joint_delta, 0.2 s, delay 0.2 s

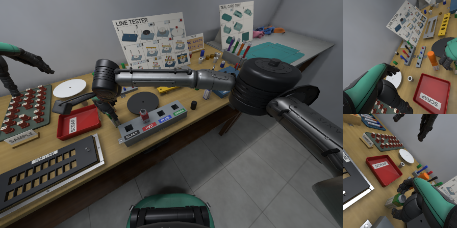R joints 97 0 -90 89 60 -63 46, 452 224 76, -1 0 -100, 66 75 -1, 46, tips 15 16 124, 24 77 125, 7 78 125, -10 40 66, -21 39 59. L joints 79 94 -51 108 93 -68 5, 489 421 206, 0 0 -100, -98 19 0, 96, tips 15 12 123, 21 -106 124, 4 -106 125, -13 -107 122, -28 -104 102. Torso joints 185. Base. Camera 169 -2 424, 62 -2 -78, -3 -100 1

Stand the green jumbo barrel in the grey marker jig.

R500500500500500500500487t500507500i500495500m499493500r500500500l500500499
